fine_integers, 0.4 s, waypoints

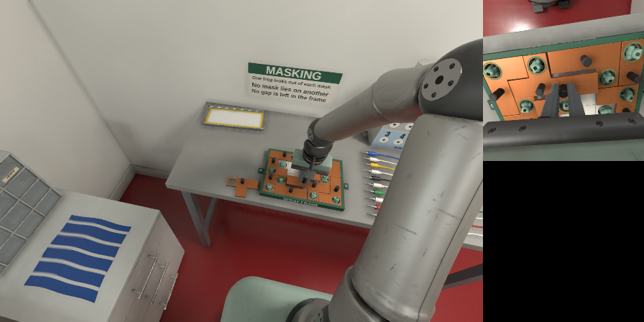R 473 54 48, 0 0 -100, 5 100 0, 12. Camera 6 166 703, 60 13 -79, 22 -98 0
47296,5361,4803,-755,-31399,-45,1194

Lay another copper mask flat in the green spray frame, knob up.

47098,5208,3566,-859,-31390,-46,2494
